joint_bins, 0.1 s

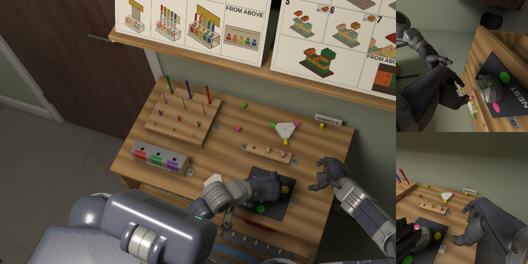R joints 58 100 -131 100 56 1 88, 505 -189 113, 0 57 -82, 100 0 0, 45, tips 15 6 125, 15 88 126, 6 44 74, -10 41 66, -22 39 60. L joints -68 7 30 108 -2 -58 -62, 448 -66 96, 72 9 -69, -13 99 0, 12, tips 15 -28 124, 15 -66 126, 7 -44 75, -10 -41 66, -21 -39 60. Torso joints 609. Base. Camera -105 -265 1445, 41 30 -86, 38 -91 -14

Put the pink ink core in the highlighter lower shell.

128 128 128 128 128 128 128 119 128 128 128 128 128 128 128 128 128 128 128 128 128 128 128 134 142 131 114 122 132 126 32 128 128 128 128 128 128 128 128 128 128 128 128 128 128 128 128 128 128 128
